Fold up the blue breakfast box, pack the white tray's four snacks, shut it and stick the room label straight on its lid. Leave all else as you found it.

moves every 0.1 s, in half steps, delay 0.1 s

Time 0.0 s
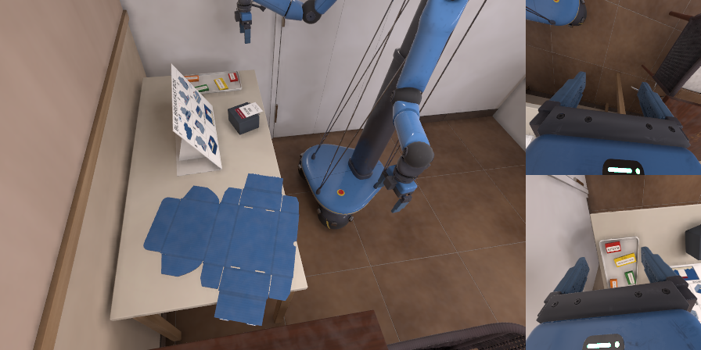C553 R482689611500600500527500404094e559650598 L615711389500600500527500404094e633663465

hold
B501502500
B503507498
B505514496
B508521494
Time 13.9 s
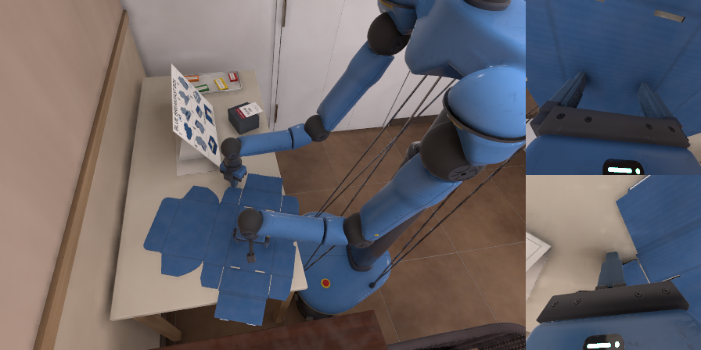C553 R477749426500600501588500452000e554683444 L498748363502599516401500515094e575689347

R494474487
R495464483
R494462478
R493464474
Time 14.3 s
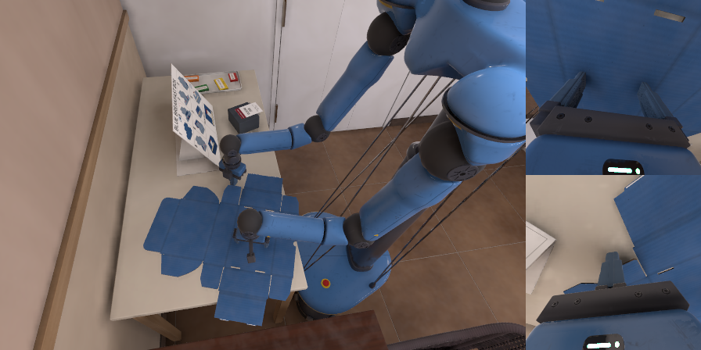C553 R477742424500600501588501452000e554683443 L498748363502599516401500515094e575689347

R493466472
R492470466
R491474460
R490480453
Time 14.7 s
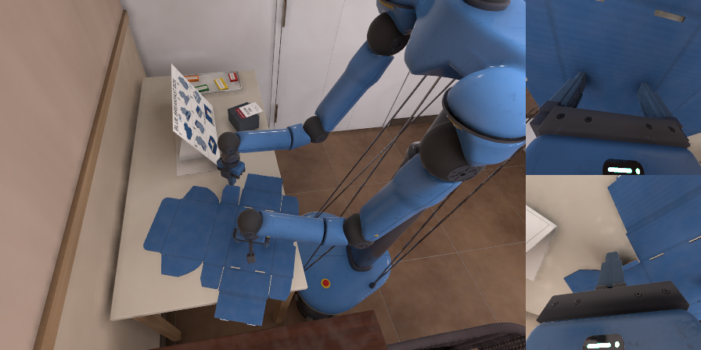C553 R476735419500600500588501452000e552682442 L498748363502599516401500515094e575689347

R489486449
R488494447
R486502442
R487514441
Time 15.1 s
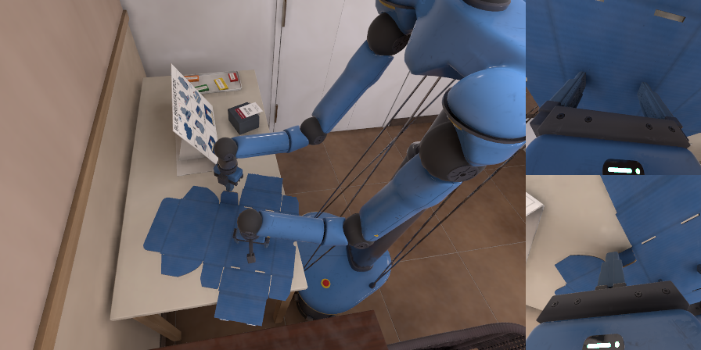C553 R475732408500600500588500452000e549680437 L498748363502599516401500515094e575689347

R486524442
R488536447
R488546453
R491552464
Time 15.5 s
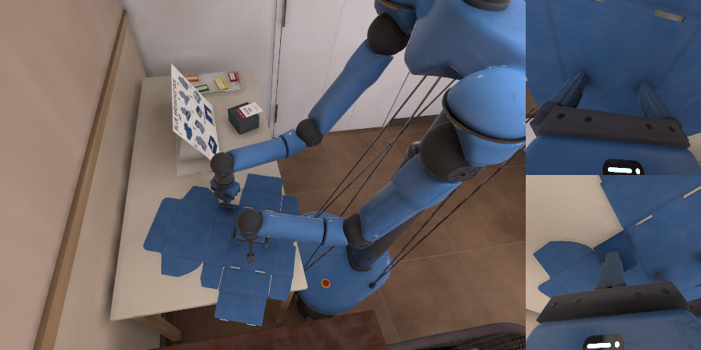C553 R473738396500600500588500452000e545676431 L498748363502599516401500515094e575689347

R493552474
R495540485
R495522493
hold
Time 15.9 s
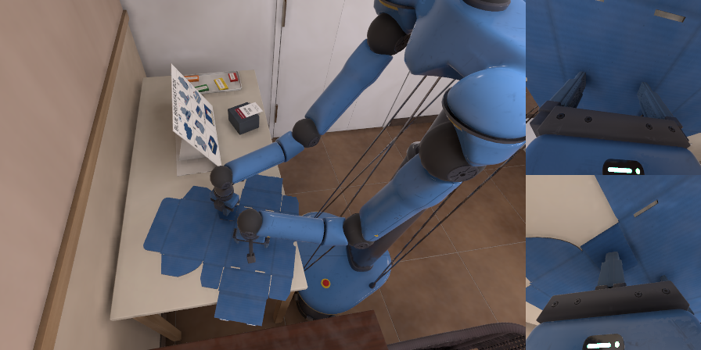C553 R472746392500600500588500452000e541672428 L498748363502599516401500515094e575689347

hold
R504464499
R518424503
R546430515
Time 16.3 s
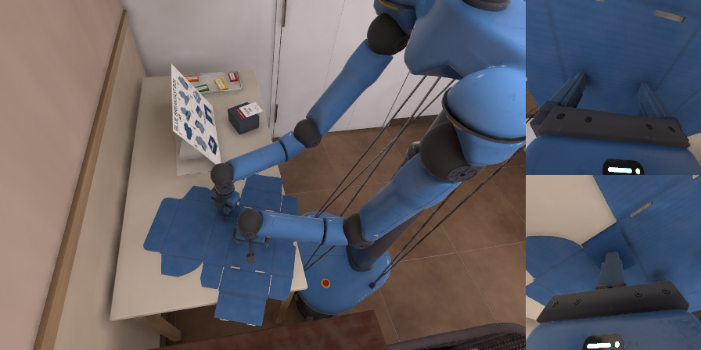C553 R473741391499600500588500452000e542673428 L498748363502599516401500515094e575689347

R572462528
R589492537
R594512540
R595520544
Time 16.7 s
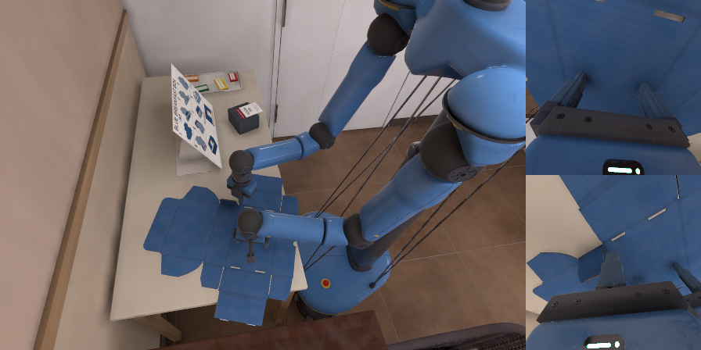C553 R490734398499600500588501452000e557683435 L498748363502599516401500515094e575689347

R593518546
R593516546
R593516548
R592516550
